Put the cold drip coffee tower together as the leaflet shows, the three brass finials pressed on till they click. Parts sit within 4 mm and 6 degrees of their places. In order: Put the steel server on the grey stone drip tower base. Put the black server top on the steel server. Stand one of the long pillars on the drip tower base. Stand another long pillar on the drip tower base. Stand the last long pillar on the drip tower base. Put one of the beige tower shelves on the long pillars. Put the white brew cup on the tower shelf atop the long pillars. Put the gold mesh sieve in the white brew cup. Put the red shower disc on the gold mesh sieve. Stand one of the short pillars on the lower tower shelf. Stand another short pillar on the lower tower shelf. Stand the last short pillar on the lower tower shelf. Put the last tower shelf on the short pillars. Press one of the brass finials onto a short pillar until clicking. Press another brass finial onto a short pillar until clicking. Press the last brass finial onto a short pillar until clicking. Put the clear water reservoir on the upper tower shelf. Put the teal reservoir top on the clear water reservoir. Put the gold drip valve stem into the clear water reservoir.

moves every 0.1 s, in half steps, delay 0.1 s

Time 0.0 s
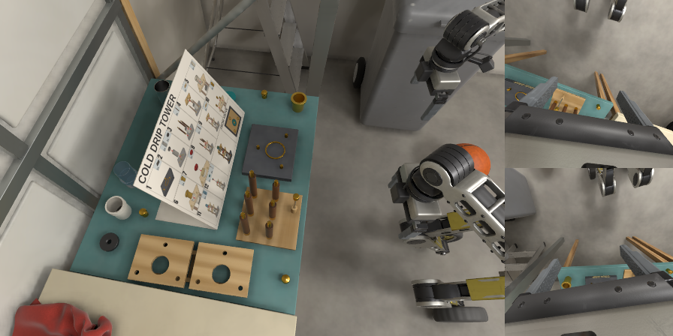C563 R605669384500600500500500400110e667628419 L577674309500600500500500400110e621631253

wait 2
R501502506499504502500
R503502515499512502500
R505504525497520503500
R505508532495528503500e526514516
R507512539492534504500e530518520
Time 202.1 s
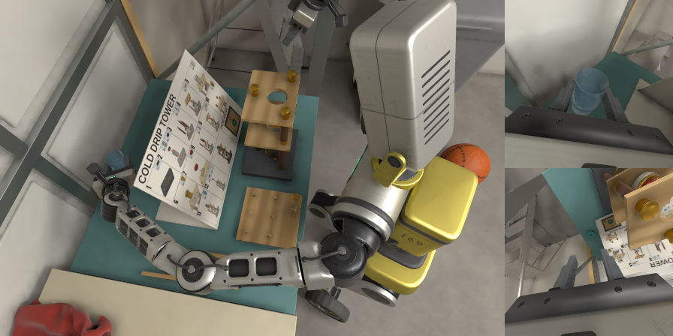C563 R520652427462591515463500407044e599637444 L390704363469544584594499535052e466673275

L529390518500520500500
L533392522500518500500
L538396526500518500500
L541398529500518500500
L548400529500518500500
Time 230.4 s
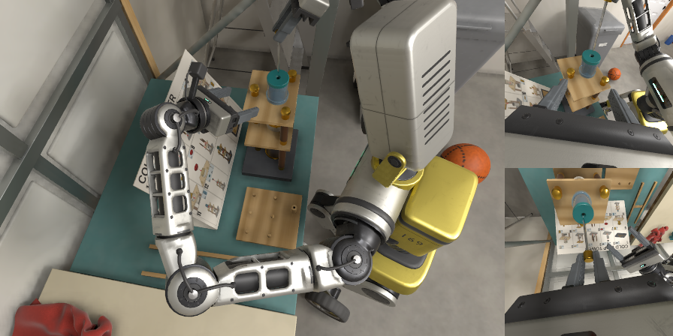C563 R510615385450586498504500400016e577613426 L491640363559552562572499431076e469644266

R503512500
R500512500
R500510500
R500510500
R500512500
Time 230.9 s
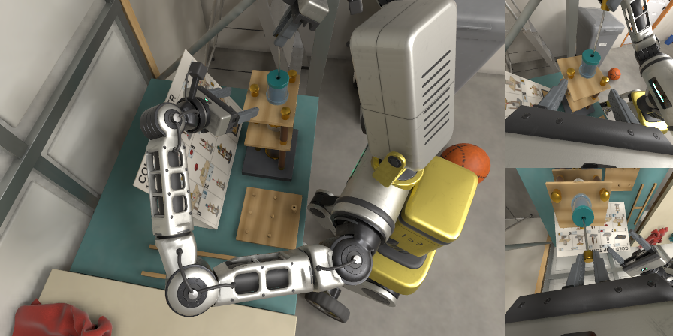C563 R510618385450587497504500400016e578615427 L491640363559552562572499431076e469644266

R500512500
R500512500
R500510500
R500510500
hold
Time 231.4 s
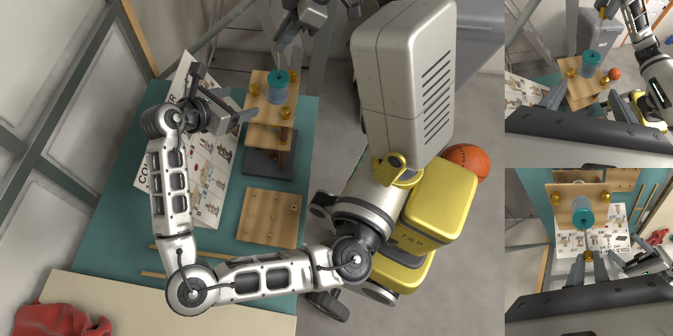C563 R510621385450587498504500400016e578616428 L491640363559552562572499431076e469644266

hold
R500502500
R500516500
R500534500
R500556500
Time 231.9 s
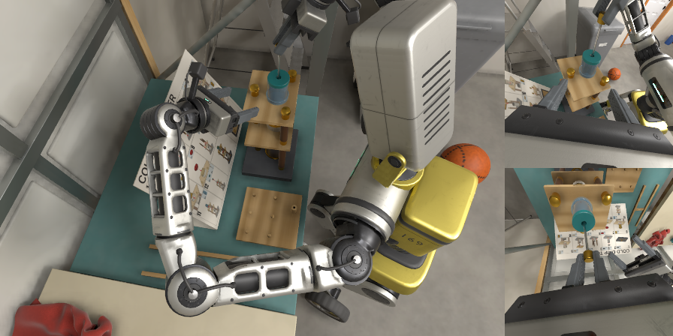C563 R510624385450587498504500400016e578617429 L491640363559552562572499431076e469644266

R500572500
R502568501e512528523
R502554501e512520517
R501538498
R500526500
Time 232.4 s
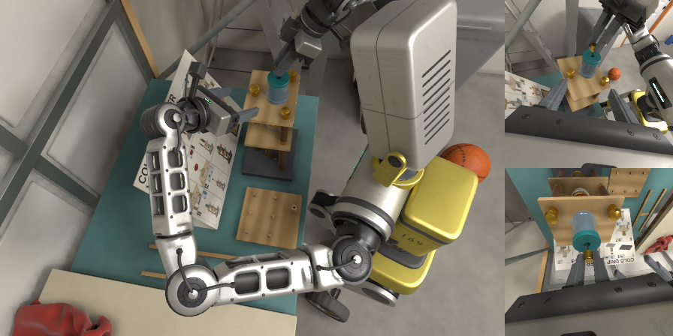C563 R510640385450587498504500400016e580624435 L491640363559552562572499431076e469644266

R500518500
R500510500
R500504500
hold
hold
hold
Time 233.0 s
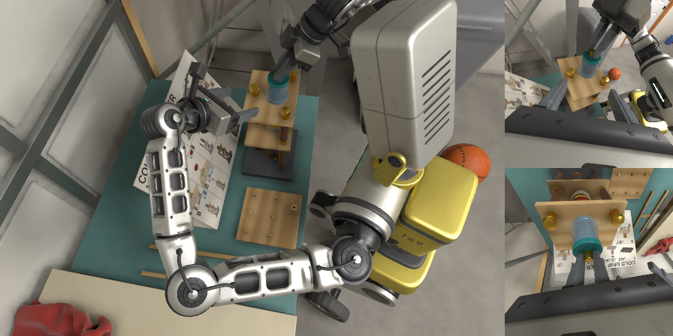C563 R510644385450587498504499400016e580626436 L491640363559552562572499431076e469644266

R500500500500500500520
hold
hold
hold
R500492500
R500480500
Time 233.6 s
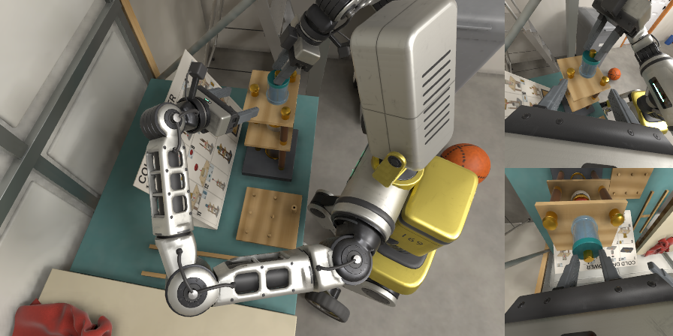C563 R510644385450587498504499400036e580626436 L491640363559552562572499431076e469644266

R500466500
R501454498500500503500
R504438495499500507500
R508418491500502510500e508466478
R509406489500502516500e512460473
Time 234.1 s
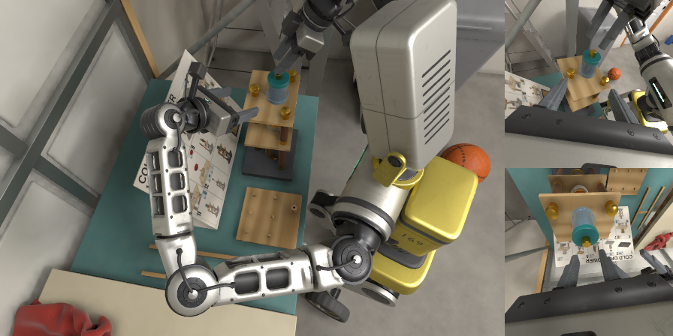C563 R511633385448585497504499400036e580622434 L491640363559552562572499431076e469644266

R506400489501502521500e512464476
R505406497499502523500e514470480
R507418504499502523500
R508440506499502520500
R506468505500502516500
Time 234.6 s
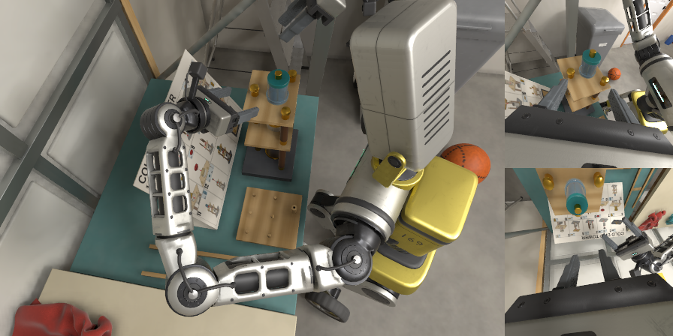C563 R513608383433575498502500400036e584614428 L491640363559552562572499431076e469644266

R502486504500502510500
hold
hold
hold
hold
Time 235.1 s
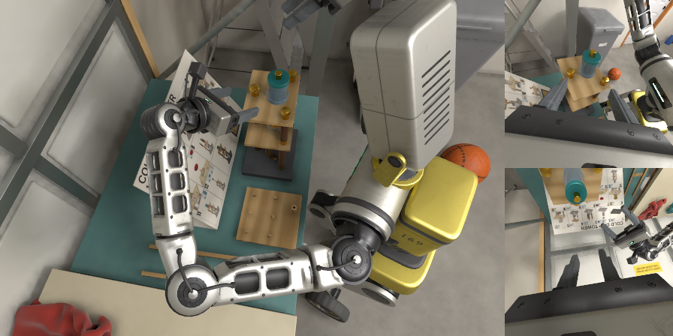C563 R514604384428569499501499400036e585613428 L491640363559552562572499431076e469644266

hold
hold
hold
hold
hold
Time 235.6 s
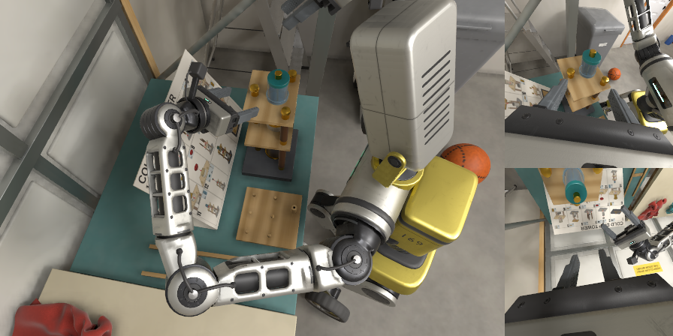C563 R513604384428569499501499400036e585613428 L491640363559552562572499431076e469644266

done
